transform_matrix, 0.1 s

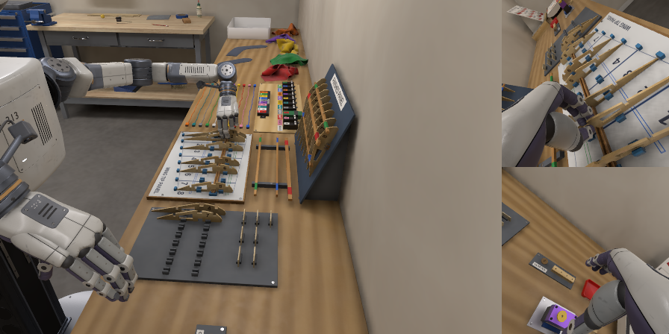R 450 -397 262, 0 -1 -100, 100 0 0, 96, tips 15 -12 123, 21 106 124, 4 106 125, -13 107 122, -28 104 102. L 520 448 43, 10 -9 -99, -1 100 -9, 0, tips 14 -40 123, 24 -53 124, 6 -53 125, -10 -43 56, -22 -42 51. Base. Camera 691 -707 646, -6 84 -54, 100 7 1
right matrix: 0.001 1.000 0.003 0.450 1.000 -0.001 -0.007 -0.397 -0.007 0.003 -1.000 0.262; gripper: 0.096; thumb: 0.015 -0.012 0.123; index: 0.021 0.106 0.124; middle: 0.004 0.106 0.125; ring: -0.013 0.107 0.122; little: -0.028 0.104 0.102
left matrix: -0.995 -0.008 0.096 0.520 -0.016 0.996 -0.089 0.448 -0.095 -0.090 -0.991 0.043; gripper: 0.000; thumb: 0.014 -0.040 0.123; index: 0.024 -0.053 0.124; middle: 0.006 -0.053 0.125; ring: -0.010 -0.043 0.056; little: -0.022 -0.042 0.051
base: 0.000 0.000 0.000

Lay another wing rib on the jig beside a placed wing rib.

right matrix: 0.001 1.000 0.004 0.450 1.000 -0.001 -0.007 -0.397 -0.007 0.004 -1.000 0.263
left matrix: -0.995 -0.008 0.096 0.520 -0.017 0.996 -0.089 0.449 -0.095 -0.090 -0.991 0.038; thumb: 0.016 -0.050 0.119; index: 0.022 -0.048 0.123; middle: 0.005 -0.048 0.122; little: -0.021 -0.041 0.052
